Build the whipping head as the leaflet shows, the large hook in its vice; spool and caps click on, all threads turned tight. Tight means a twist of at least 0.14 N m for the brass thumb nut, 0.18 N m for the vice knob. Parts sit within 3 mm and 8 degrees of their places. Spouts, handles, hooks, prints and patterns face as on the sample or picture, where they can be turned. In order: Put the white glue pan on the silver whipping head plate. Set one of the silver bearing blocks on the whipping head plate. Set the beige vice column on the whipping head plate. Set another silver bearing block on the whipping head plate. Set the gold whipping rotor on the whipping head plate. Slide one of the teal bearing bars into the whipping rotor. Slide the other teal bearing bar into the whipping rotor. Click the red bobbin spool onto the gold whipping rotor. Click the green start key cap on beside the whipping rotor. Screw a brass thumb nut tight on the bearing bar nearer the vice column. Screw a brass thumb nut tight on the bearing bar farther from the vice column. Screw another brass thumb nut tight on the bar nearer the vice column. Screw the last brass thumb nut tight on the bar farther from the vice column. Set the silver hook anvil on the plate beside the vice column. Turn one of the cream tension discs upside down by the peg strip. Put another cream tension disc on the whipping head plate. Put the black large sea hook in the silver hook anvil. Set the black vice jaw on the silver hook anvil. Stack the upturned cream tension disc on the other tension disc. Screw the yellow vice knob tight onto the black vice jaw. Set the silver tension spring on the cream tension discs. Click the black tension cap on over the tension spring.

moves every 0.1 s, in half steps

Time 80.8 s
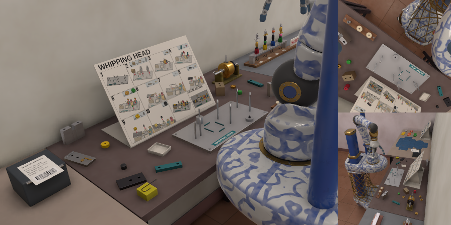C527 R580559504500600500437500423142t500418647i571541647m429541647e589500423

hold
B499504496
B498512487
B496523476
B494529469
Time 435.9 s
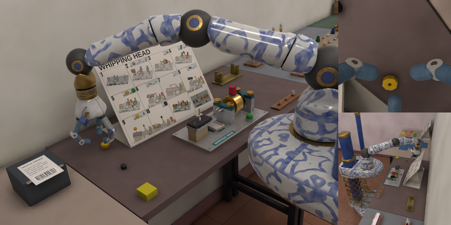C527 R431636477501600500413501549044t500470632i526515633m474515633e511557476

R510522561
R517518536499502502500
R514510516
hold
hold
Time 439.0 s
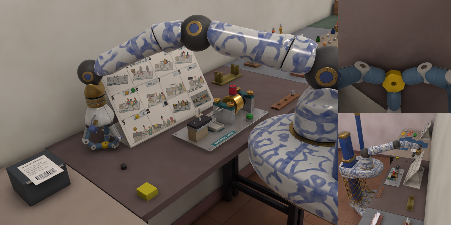C527 R434646485500600500414500550022t500479631i516509632m484508632e512560481

R499476498500502500500
R489468487
R478466473500504500500
R479460455500506500500
R493452442500506500500
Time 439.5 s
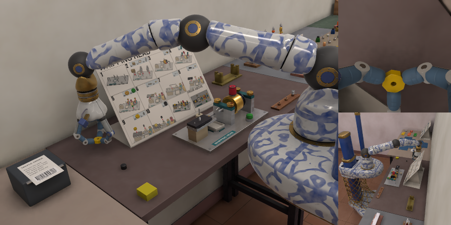C527 R430637478500600500415500553022t500479631i516510632m484508632e510559476

R526442445500506500500e523432498
R557438460500508500500e547402517
R583448484500508500500e565392528
R598464500500508500500e575398529
R606478515498508499500e577410528
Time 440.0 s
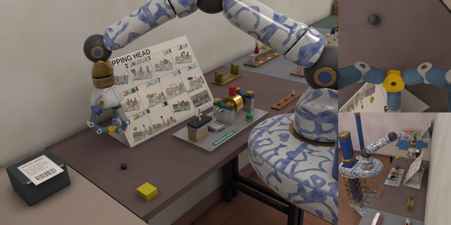C527 R445625472499600501419499558022t500479631i516509632m484508632e523535479

R608488522499508498500e578424524
R607494526499508498500e574434518
R607496528499508498500e575440513
R608494530499508498500e575444506
R608496530501508498500e575450500
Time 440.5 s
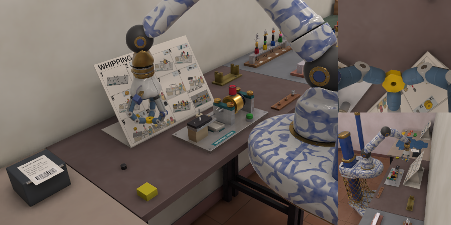C527 R475623479499600500424499565022t500479631i516510632m484508632e543517483

R606496530501508498500
R606498530499508498500i492495495m510497495
R600498528499506498500
R592498526499506498500
R579500522501506498500
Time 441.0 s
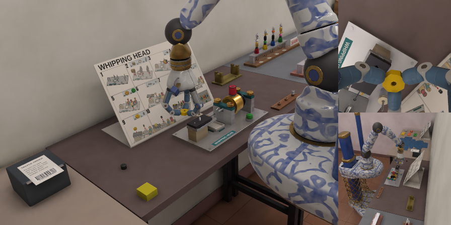C527 R501622486499600500428500569022t500479631i517509632m485508632e561506480

R566504518501506498500
R546506513
R533508509
R517504505
hold
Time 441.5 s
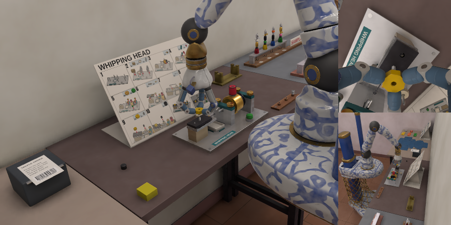C527 R510623489500600500429500571022t500479631i517509632m485508632e567503477

hold
hold
R500502500
R500506500
R500510500
R500510500
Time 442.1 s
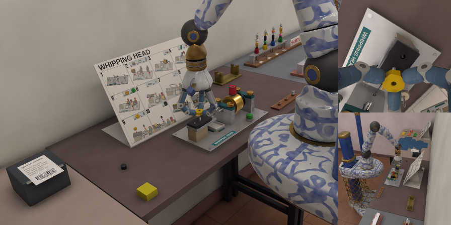C527 R510625489500600500429500571022t500479631i517509632m485508632e567504477

R500510500
R500508500
R500508500498502499500
R500510500
R500510500500500500500
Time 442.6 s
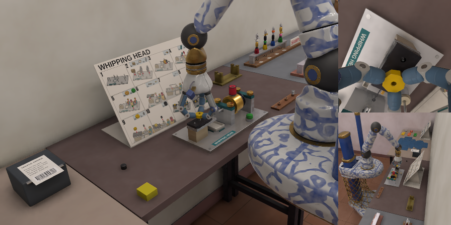C527 R510628489500600499430501571022t500479631i517509632m485508632e565505479

R500510500
R500506500
hold
hold
R500500500499548502500
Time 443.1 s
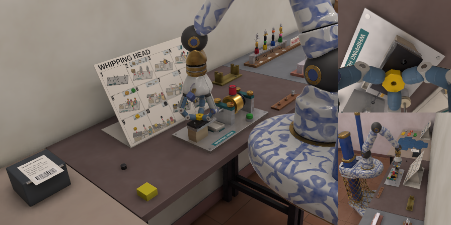C527 R510629488500600500432500573022t500478631i517509632m485508632e564505480

R500500500499596502500
R500500500500620500500
R498500499500612500500t500504498i493497496m507497496e488496482
R498500501502570501500t500501500i497499499m502499499
R498500501502522501500t500499500i501500500m500499500
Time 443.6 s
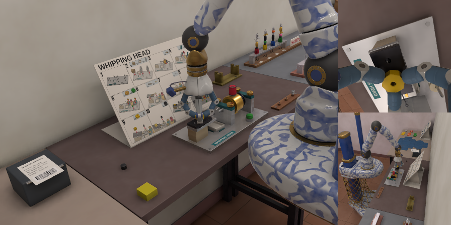C527 R510629488500600500508500600023t500478632i517509632m484509633e562504475

R498500501500494500500t500499500i501501500m499501500
R496500501500484500500t500498500i502501500m499501500
R492498500500478500500t500498500i502501500m499502500
R484496504500474500500t500495500i505503500m495504499
R475496522500480500500t500496500i505503500m494505499
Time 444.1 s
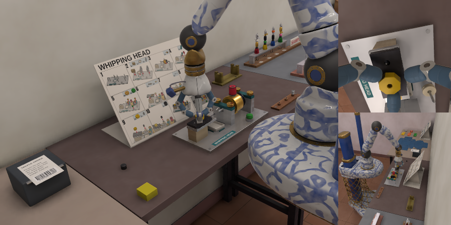C527 R508628489500600500492500600034t500473632i521511632m479511633e562505476

R468498541t500499501m495505499
R471502550i502502500m497502500
R484502550m500500501
R509502534m501499500
R536500512m501499500
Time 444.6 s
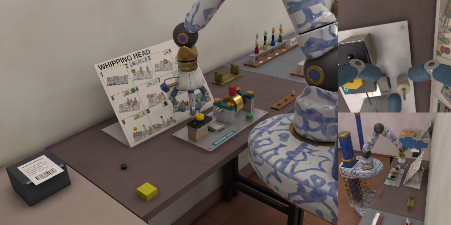C527 R504628499499600500490500600038t500473633i524513632m476514633e559508482

R557500489
R575506471
R558508456t500494504
R528508452t500492505
R491500466t500497501
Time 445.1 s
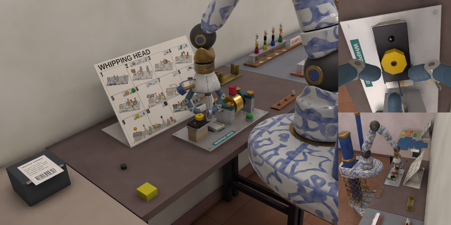C527 R516629491500600500490500600039t500472633i524513632m476514633e566503475

R464498486t500500499
R443498511t500501499e471520529
R439500531t500501500
R452500545t500504499
R476502549t500508498
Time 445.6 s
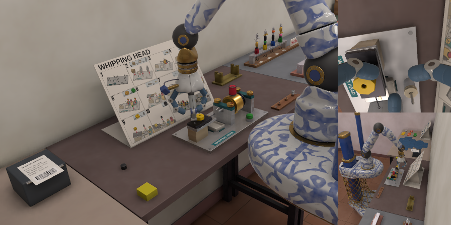C527 R503629496500600500490500599039t500472633i524513632m476514633e559507480

R509500534
R538500513t500501500
R557500489t500499500
R573506470
R556508455t500494504
